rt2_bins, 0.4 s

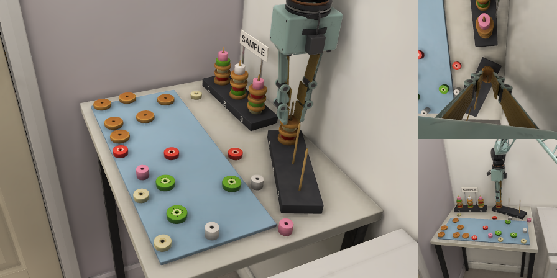R 413 -915 108, 0 0 -100, -16 -99 0, 28. Camera -300 -356 659, 73 -36 -58, -42 -91 2

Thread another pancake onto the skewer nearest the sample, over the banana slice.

0 113 131 136 128 128 128 215
